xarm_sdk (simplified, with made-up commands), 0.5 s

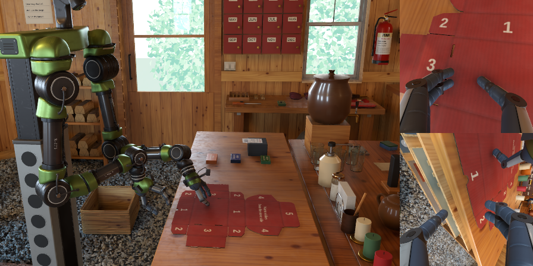R 386 -41 862, 68 -13 -72, 71 -13 70, 68, tips 0 -43 146, 12 42 147, -12 42 147. L 563 74 844, 48 20 -86, 12 -98 -17, 42, tips 0 28 145, 12 -30 147, -12 -30 147. Base. Camera 715 -1503 1650, -11 95 -30, 99 11 -1
right.set_servo_cartesian([386.1, -41.2, 861.5, 135.9, 0.0, 79.4])
right.set_gripper_position(457)
right.move_thumb(0.0, -43.3, 146.2)
right.move_index(11.5, 41.6, 146.9)
right.move_middle(-11.5, 41.6, 146.9)
left.set_servo_cartesian([562.9, 74.5, 844.4, -169.0, -29.4, 1.5])
left.set_gripper_position(282)
left.move_thumb(0.0, 28.5, 145.0)
left.move_index(11.5, -30.5, 146.8)
left.move_middle(-11.5, -30.5, 146.8)
base.move(0.0, 0.0, 0.0)

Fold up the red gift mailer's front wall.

right.set_servo_cartesian([401.5, -29.5, 841.9, 136.4, 0.1, 78.9])
right.set_gripper_position(607)
right.move_thumb(0.0, -54.2, 145.9)
right.move_index(11.5, 53.4, 146.5)
right.move_middle(-11.5, 53.4, 146.5)
left.set_servo_cartesian([561.6, 77.6, 828.9, -167.0, -28.1, 0.6])
left.set_gripper_position(404)
left.move_thumb(0.0, 46.7, 147.0)
left.move_index(11.5, -30.8, 146.8)
left.move_middle(-11.5, -30.8, 146.8)
